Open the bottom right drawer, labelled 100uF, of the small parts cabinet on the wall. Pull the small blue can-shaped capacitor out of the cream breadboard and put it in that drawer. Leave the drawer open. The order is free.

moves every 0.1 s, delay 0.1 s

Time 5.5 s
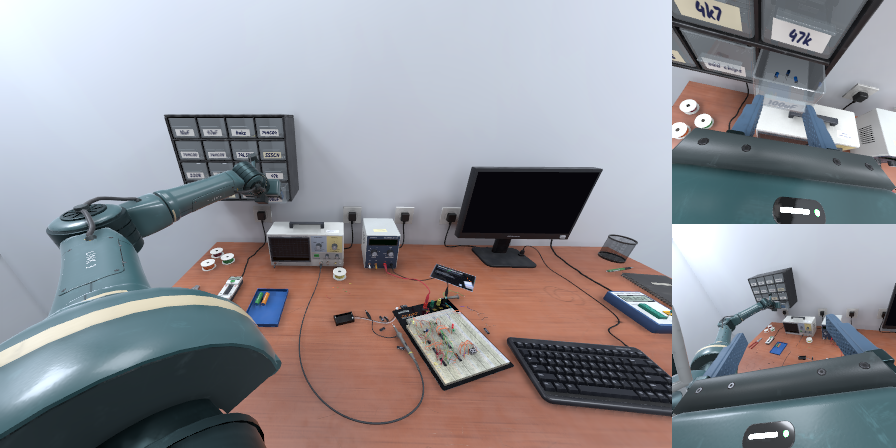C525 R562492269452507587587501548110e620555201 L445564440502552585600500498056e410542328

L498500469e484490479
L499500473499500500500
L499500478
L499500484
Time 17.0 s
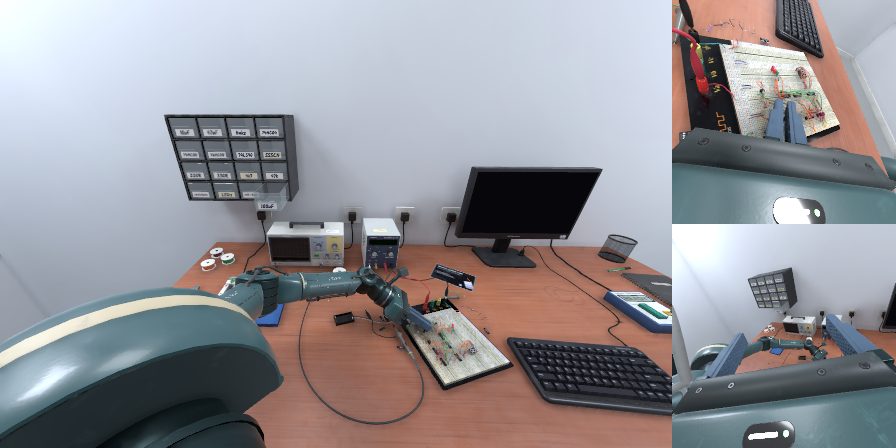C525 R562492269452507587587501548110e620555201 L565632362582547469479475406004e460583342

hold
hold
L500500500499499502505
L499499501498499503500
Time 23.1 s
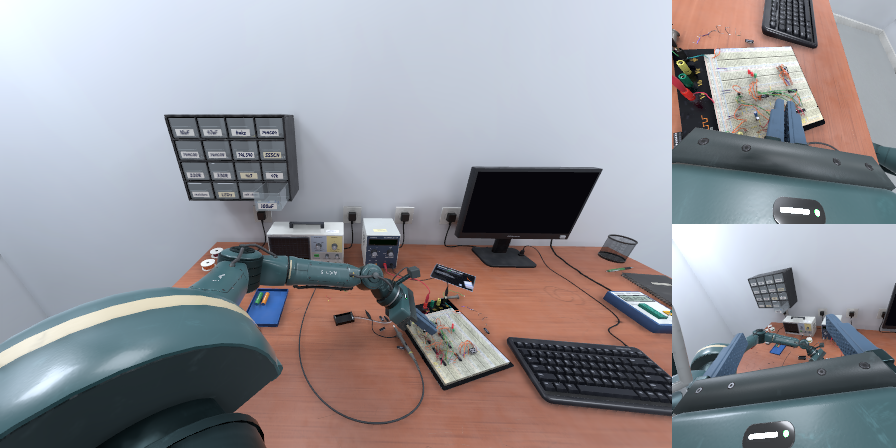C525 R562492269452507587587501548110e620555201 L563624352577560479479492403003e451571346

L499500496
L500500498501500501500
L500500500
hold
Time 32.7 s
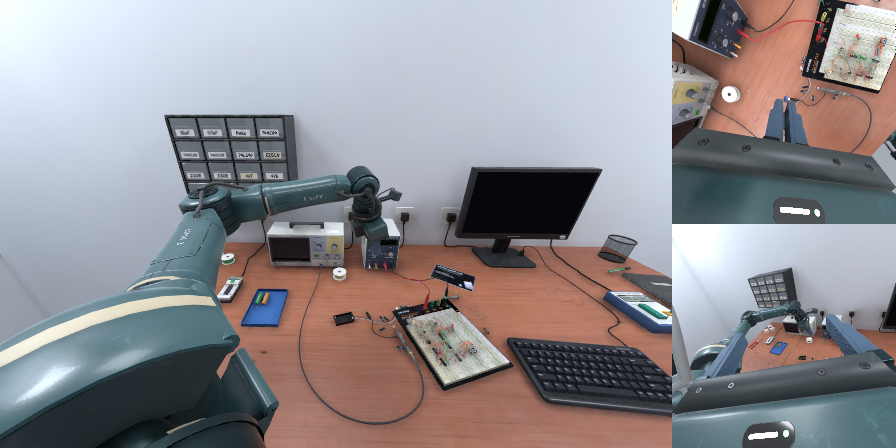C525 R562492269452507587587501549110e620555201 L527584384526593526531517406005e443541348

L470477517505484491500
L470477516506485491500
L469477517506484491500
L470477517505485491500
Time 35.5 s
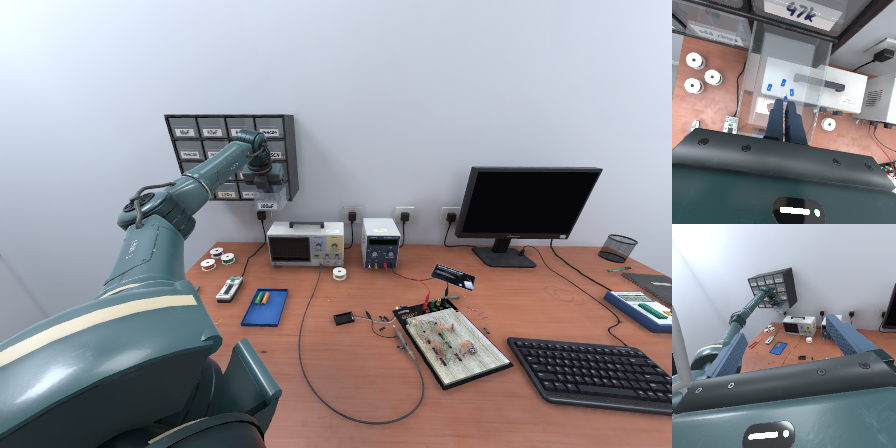C525 R562492269452507587587501548110e620555201 L446564436501586551600500498005e425541340

L500507501
hold
L500500500
hold
L500500500500500499509
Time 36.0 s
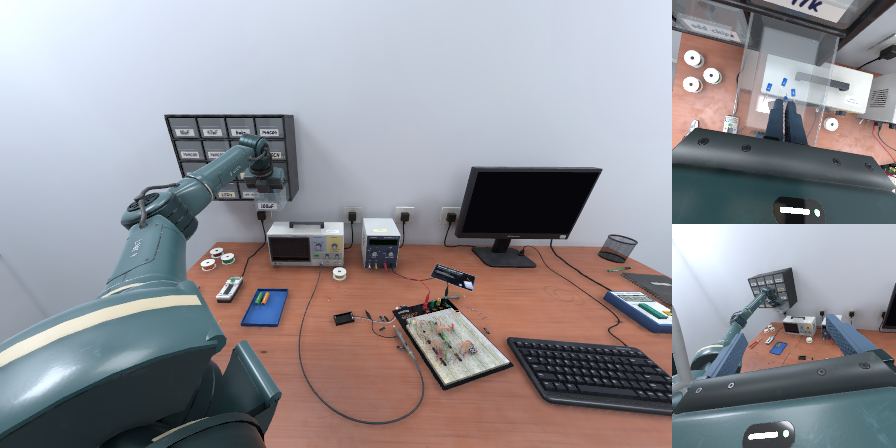C525 R562492269452507587587501548110e620555201 L446567436500587550600501498005e426542340

hold
L500500500500500500500
hold
hold
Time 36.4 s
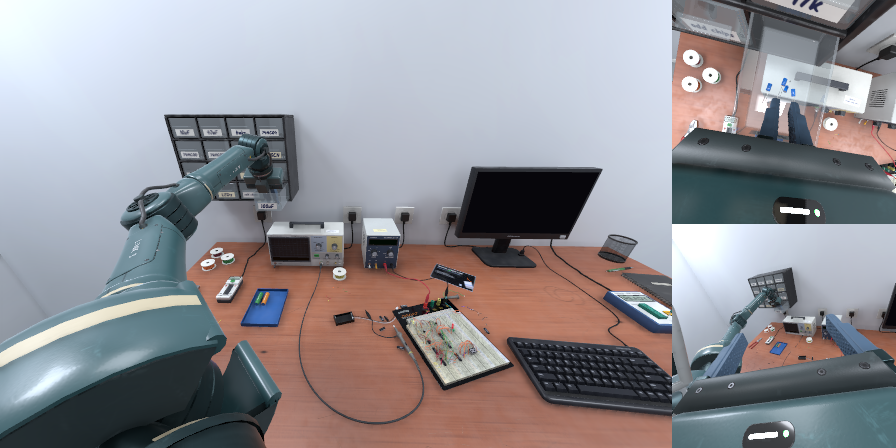C525 R562492269452507587587501548110e620555201 L446567436501587550600500498014e425542340

hold
L500498500
L500491498502500500500
L499481495504500500500
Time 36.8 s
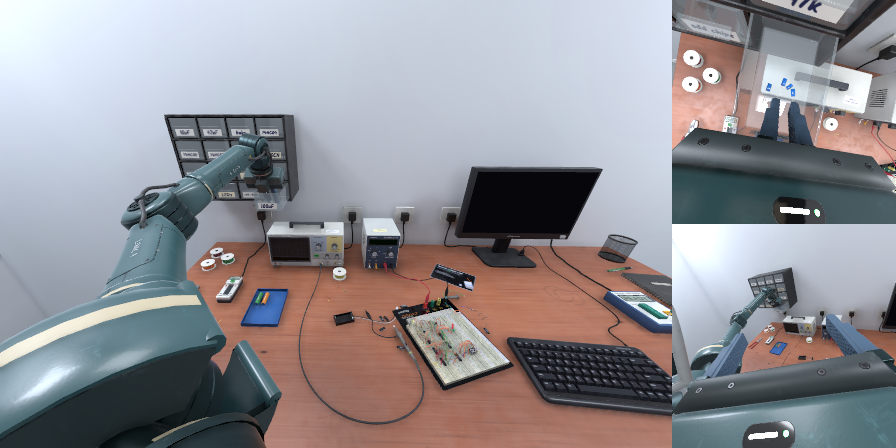C525 R562492269452507587587501548110e620555201 L446566436501587550600501498014e426541340

L498471492506500499500
L499464490508500499500
L498462485510500499500
L499464480511500500500
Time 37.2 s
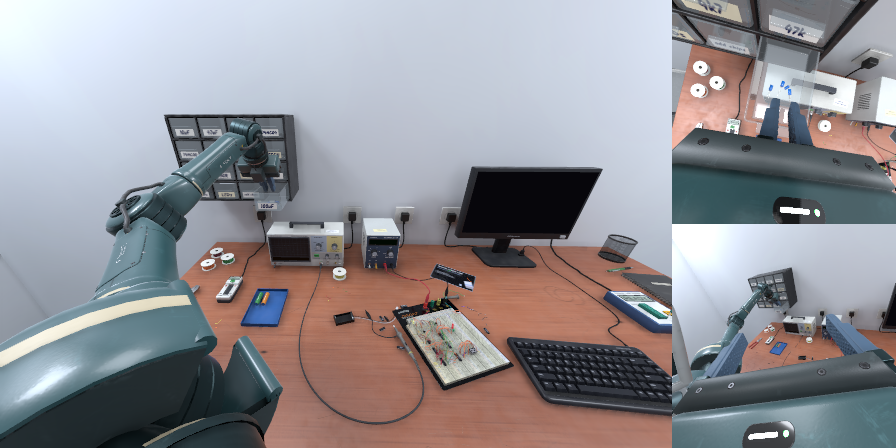C525 R562492269452507587587501548110e620555201 L446553432502581559600500497014e422542338

L498471473512499500500
L499476469513500499500
L499482469512500499500
L499487474510500500500
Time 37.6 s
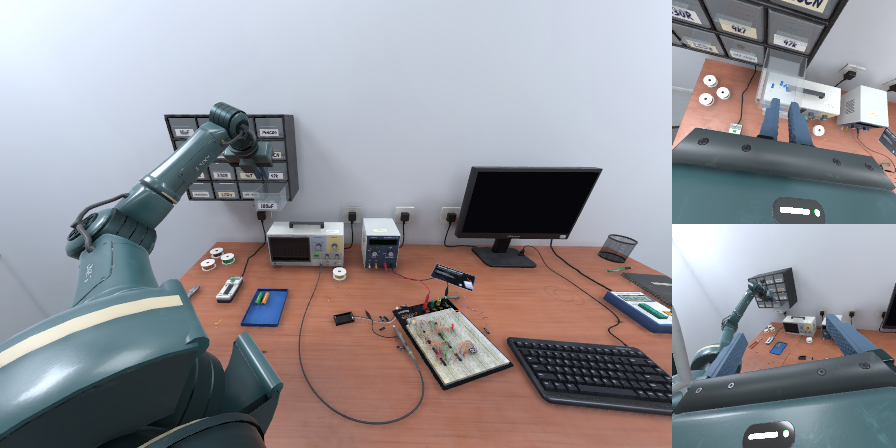C525 R562492269452507587587501549110e620555201 L445541420502569573600499498014e412545330

L500491482507500500500
L500494489504500500500
L500497495
hold
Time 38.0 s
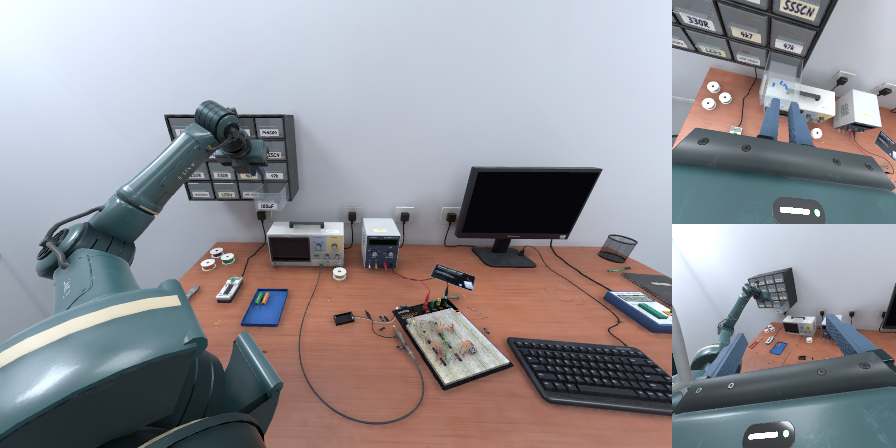C525 R562492269452507587587501549110e620555201 L445537413502561579600500498014e406549324

hold
L500501500
hold
hold
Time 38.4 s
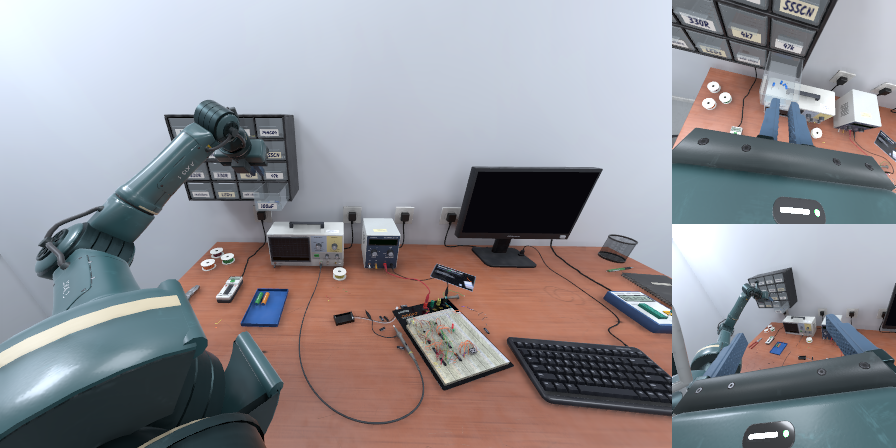C525 R562492269452507587587501548110e620555201 L445537413502562579600500498014e406549324

hold
hold
hold
hold
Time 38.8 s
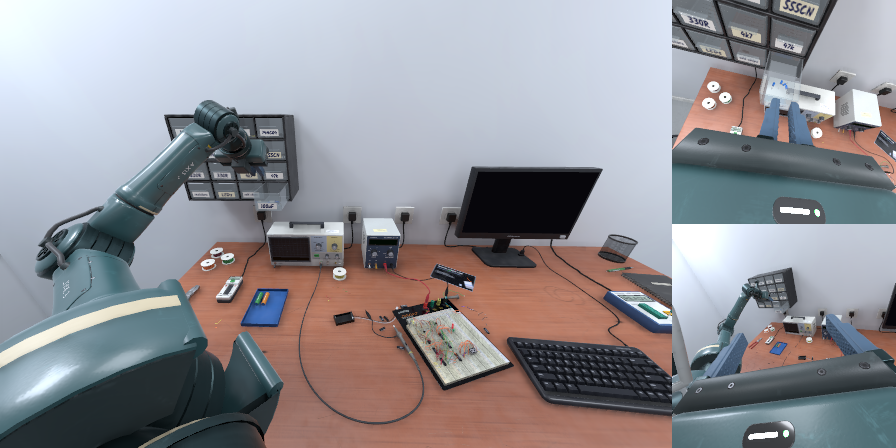C525 R562492269452507587587501548110e620555201 L445537413502562579600500498014e406549324

done
